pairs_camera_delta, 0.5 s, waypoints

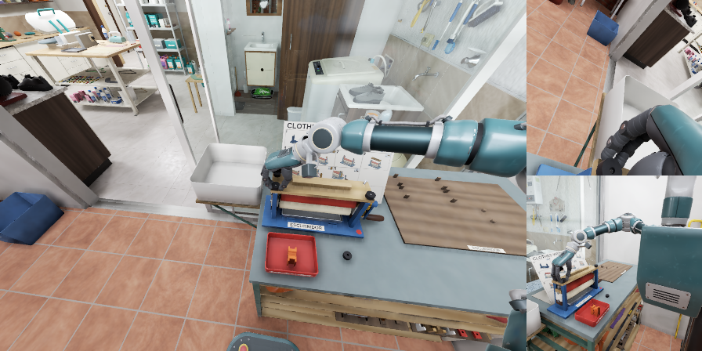R 40 29 561, 0 69 72, -94 -26 24, 17, tips 17 32 125, 24 63 126, 6 64 125, -10 41 57, -22 41 52. Base. Camera 623, 0 -69 -72

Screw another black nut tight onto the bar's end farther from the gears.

position x=+0 y=-1 z=+1 rotation rx=+0.2 ry=+21.4 rz=+21.7 grip=-14 thumb thumb_x=+0 thumb_y=+14 thumb_z=-4 index index_x=-1 index_y=-7 index_z=-2 middle middle_x=+0 middle_y=-8 middle_z=-3 ring ring_x=-1 ring_y=+0 ring_z=+0 little little_x=+0 little_y=+0 little_z=-1 | base forward=+0 left=+0 turn_left=+0.0
